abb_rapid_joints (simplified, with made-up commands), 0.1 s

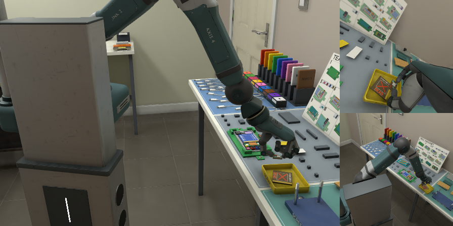R joints 94 43 111 -12 5, 43 -568 76, 5 -2 -100, -13 -99 1, 12, tips 16 28 107, 18 65 108, 6 45 62. Torso joints 678. Base. Camera -832 -452 573, 90 20 -38, 21 -98 -3
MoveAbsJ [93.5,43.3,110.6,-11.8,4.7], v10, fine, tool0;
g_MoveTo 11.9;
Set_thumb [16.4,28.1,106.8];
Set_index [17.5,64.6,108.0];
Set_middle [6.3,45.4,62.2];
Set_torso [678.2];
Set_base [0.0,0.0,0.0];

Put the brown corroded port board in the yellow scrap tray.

MoveAbsJ [94.4,45.5,109.7,-16.2,4.4], v200, fine, tool0;
g_MoveTo 0.0;
Set_thumb [16.1,32.9,104.0];
Set_index [18.6,58.7,105.4];
